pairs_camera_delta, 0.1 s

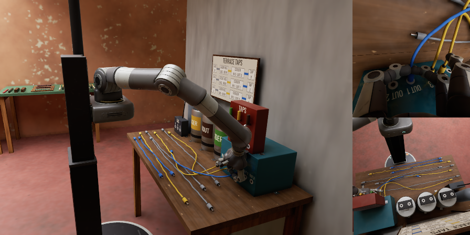R 287 294 1280, 1 77 64, -42 -58 70, 0, tips 0 -12 158, 30 94 176, 0 6 159, -30 95 177. Base. Camera 696, 2 -96 -28

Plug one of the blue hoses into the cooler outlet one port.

position x=+17 y=-8 z=+7 rotation rx=+0.2 ry=-0.3 rz=-1.0 thumb thumb_x=+0 thumb_y=+17 thumb_z=-13 index index_x=+0 index_y=-1 index_z=+0 middle middle_x=+0 middle_y=-26 middle_z=-20 ring ring_x=+0 ring_y=-1 ring_z=+0
